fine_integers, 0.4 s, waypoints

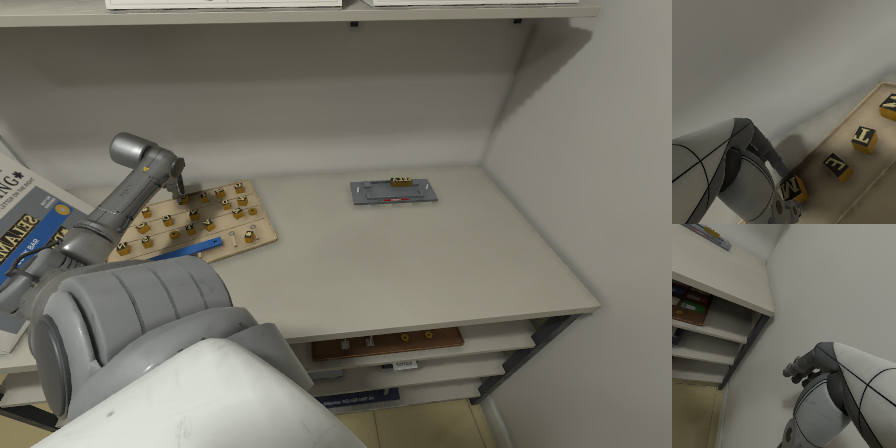R 468 -332 912, 0 0 -100, 91 42 0, 104, tips 9 -10 133, 25 112 135, 6 113 135, -11 113 131. L 191 916 837, 0 0 -100, -42 -91 0, 18, tips 15 -27 134, 16 -75 135, 7 -47 80, -11 -43 71. Base. Head 50 43. Camera 105 65 1373, 47 56 -68, 77 -64 0
46799,-33170,91162,-16849,-26510,18,10370,875,-1008,13304,2486,11240,13487,649,11278,13530,-1137,11324,13130,19133,91571,83674,30685,-6701,37,1772,1466,-2678,13401,1640,-7451,13504,708,-4688,7989,-1093,-4309,7085,0,0,0,8714,7516

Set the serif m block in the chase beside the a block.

46807,-33221,91152,-16844,-26502,-4,10370,876,-993,13308,2491,11221,13493,655,11266,13535,-1140,11305,13136,19108,91517,82944,30658,-6849,-18,1745,1511,-2657,13406,1632,-7335,13496,703,-4708,8003,-1094,-4303,7088,1,0,5,8671,7528
